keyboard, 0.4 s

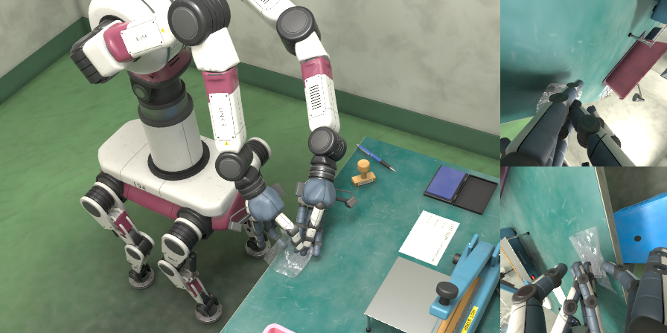R -55 1219 1008, 44 82 -37, -53 57 63, 52, tips 0 -35 145, 23 99 132, 0 36 146, -23 102 129. L -11 1219 1004, -26 53 -81, 30 -75 -59, 0, tips 0 -22 142, 23 -9 155, 0 -34 158, -23 -9 156. Camera 1268, -8 69 72, 99 12 0

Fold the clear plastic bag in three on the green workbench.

R> d4 r1 s2 x12 middle 0 -3 1 L> middle 0 -1 1
